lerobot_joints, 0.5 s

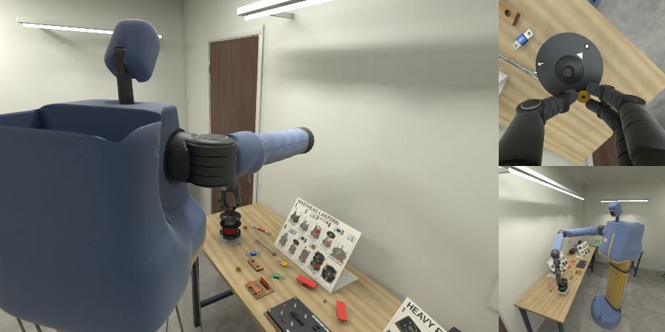R joints 86 26 -104 93 -75 -5 78, 782 -83 1027, 0 0 -100, 20 98 0, 13, tips 0 -18 176, 15 17 177, -15 17 178. Torso joints 938. Base. Camera -627 -501 1780, 92 21 -32, 23 -97 3
{"j1.pos": 86.5, "j2.pos": 25.8, "j3.pos": -103.6, "j4.pos": 92.6, "j5.pos": -75.1, "j6.pos": -4.5, "j7.pos": 78.2, "grip.pos": 9, "thumb_x.pos": 0.0, "thumb_y.pos": -18.3, "thumb_z.pos": 175.6, "index_x.pos": 15.2, "index_y.pos": 17.0, "index_z.pos": 176.9, "middle_x.pos": -15.2, "middle_y.pos": 17.3, "middle_z.pos": 177.6, "t1.pos": 937.6, "forward.pos": 0.0, "left.pos": 0.0, "turn_left.pos": 0.0}

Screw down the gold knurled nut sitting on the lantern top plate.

{"j1.pos": 82.8, "j2.pos": 26.4, "j3.pos": -97.7, "j4.pos": 92.3, "j5.pos": -79.2, "j6.pos": -7.5, "j7.pos": 134.0, "grip.pos": 0, "thumb_x.pos": 0.0, "thumb_y.pos": -10.4, "thumb_z.pos": 172.8, "index_x.pos": 15.2, "index_y.pos": 13.2, "index_z.pos": 175.9, "middle_x.pos": -15.2, "middle_y.pos": 12.9, "middle_z.pos": 175.8, "t1.pos": 936.5, "forward.pos": 0.0, "left.pos": 0.0, "turn_left.pos": 0.0}
